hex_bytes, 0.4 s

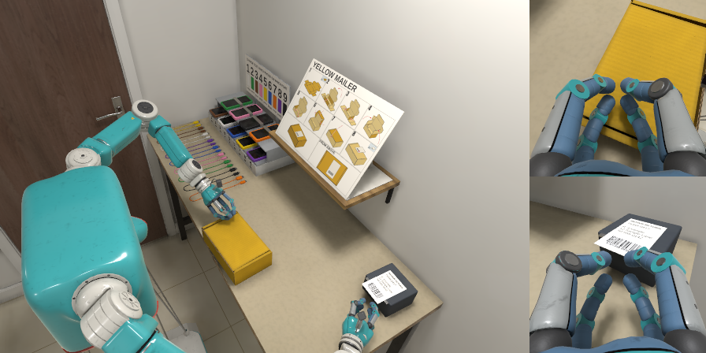R 295 959 532, 50 14 86, 57 70 -44, 22, tips 0 -18 123, 18 0 123, 0 17 123, -18 0 123. L -128 933 877, 67 57 -47, -6 -59 -81, 13, tips 0 13 123, 13 0 123, 0 -13 123, -13 0 123. Base. Camera 1900, 0 65 76, 100 0 0

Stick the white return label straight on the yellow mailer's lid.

8068509D88237DF7FDD3A800800800800800800800800800800800800800800800800800800E4D800800800800800800800800800800800800800800800
